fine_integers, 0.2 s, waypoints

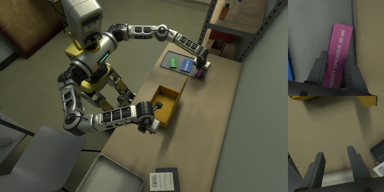R 527 -237 211, 0 0 -100, 100 0 0, 39. L 638 400 37, 16 28 -95, 96 -25 9, 29. Base. Camera 654 -424 908, -28 42 -86, 87 49 -5
52671,-23737,21092,22174,22249,-39,3899,63776,40047,3692,-23450,-18391,-4561,2939,0,0,0

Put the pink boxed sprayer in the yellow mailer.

52666,-23740,21094,22174,22248,-39,3899,63409,39693,8391,-24613,-16957,-4661,1960,-1,-1,0
